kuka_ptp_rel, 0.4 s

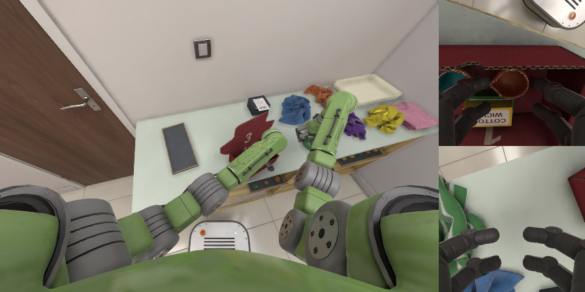R joints 29 9 62 39 52 -133 -70, 541 -443 146, 10 0 -99, 0 100 0, 24, tips 18 -21 131, 18 20 130, -18 20 130, -18 -21 131. L joints -50 15 50 30 31 -121 31, 443 -169 61, 11 15 -98, -52 85 7, 53, tips 18 34 146, 18 -34 147, -18 -34 146, -18 35 146. Torso joints 727. Base. Head 0 57. Camera 104 -4 760, 54 0 -84, 0 -100 0

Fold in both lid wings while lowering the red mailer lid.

R: PTP_REL {A1 -0.17, A2 -0.14, A3 -0.10, A4 0.14, A5 -0.13, A6 0.17, A7 0.05}
R: GRIP(24.9)
L: PTP_REL {A1 2.63, A2 -15.33, A3 16.42, A4 9.37, A5 9.49, A6 -13.46, A7 -2.95}
L: GRIP(37.7)
L: SET_thumb({thumb_x 0.0, thumb_y -3.7, thumb_z 0.0})
L: SET_index({index_x 0.0, index_y 3.8, index_z 0.1})
L: SET_middle({middle_x 0.0, middle_y 3.4, middle_z 0.1})
L: SET_ring({ring_x 0.0, ring_y -4.3, ring_z 0.1})
SET_torso({t1 1.4})
